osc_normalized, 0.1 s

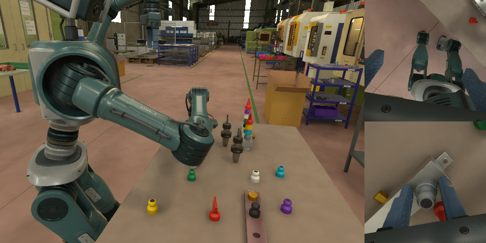R 420 -103 52, -1 -1 -100, -88 -48 1, 37. L 314 159 416, 0 0 -100, 0 -100 0, 110. Base. Camera 108 -860 457, 30 89 -34, 95 -31 2

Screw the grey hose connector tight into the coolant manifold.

[-0.002, 0.000, 0.002, -0.002, 0.001, 0.336, 0.34, 0.000, 0.000, 0.000, 0.000, 0.000, 0.000, -1.00, 0.000, 0.000, 0.000]
